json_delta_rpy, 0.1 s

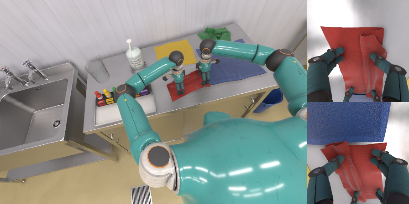R 500 -97 917, 0 1 -100, -100 0 0, 65, tips 0 -43 145, 12 41 146, -12 39 146. L 475 59 917, -1 -1 -100, 100 1 -1, 64, tips 0 39 145, 12 -40 146, -12 -44 146. Base. Camera -52 177 1665, 53 6 -85, -18 -97 -18

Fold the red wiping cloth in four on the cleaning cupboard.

{"right": {"position": {"x": 0.7, "y": 0.0, "z": -0.5}, "rotation": {"roll": -0.2, "pitch": 0.2, "yaw": 0.0}, "grip": 0.63}, "left": {"position": {"x": 0.1, "y": 0.0, "z": 0.4}, "rotation": {"roll": 0.1, "pitch": 0.2, "yaw": 0.0}, "grip": 0.62, "thumb": {"thumb_x": 0.0, "thumb_y": 1.7, "thumb_z": -0.1}, "index": {"index_x": 0.0, "index_y": -1.9, "index_z": 0.1}, "middle": {"middle_x": 0.0, "middle_y": 1.7, "middle_z": 0.0}}}
